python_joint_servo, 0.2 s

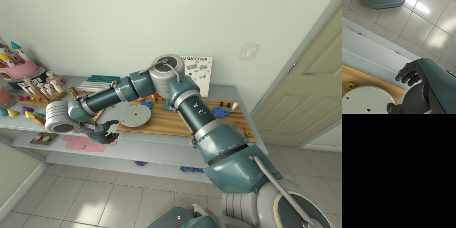R joints 101 6 -105 91 84 -90 -50, 529 32 123, 59 -62 -52, -36 38 -85, 49, tips 15 16 124, 21 78 125, 4 82 125, -12 83 121, -28 78 109. Torso joints 711. Base. Head -29 46. Camera 125 -40 553, 61 -33 -72, -48 -88 0
arm.servo_j([1.756, 0.107, -1.836, 1.583, 1.460, -1.566, -0.866])
arm.gripper.move(0.049)
arm.move_thumb(0.015, 0.016, 0.124)
arm.move_index(0.021, 0.078, 0.125)
arm.move_middle(0.004, 0.082, 0.125)
arm.move_ring(-0.012, 0.083, 0.121)
arm.move_little(-0.028, 0.078, 0.109)
torso.move(0.711)
base.move(0.000, 0.000, 0.000)
head.move(-0.501, 0.801)

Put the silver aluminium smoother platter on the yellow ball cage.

arm.servo_j([1.734, 0.118, -1.849, 1.579, 1.436, -1.549, -0.873])
arm.gripper.move(0.031)
arm.move_thumb(0.015, 0.025, 0.124)
arm.move_index(0.021, 0.070, 0.125)
arm.move_middle(0.004, 0.070, 0.125)
arm.move_ring(-0.012, 0.071, 0.121)
arm.move_little(-0.028, 0.071, 0.109)
torso.move(0.712)
head.move(-0.499, 0.801)
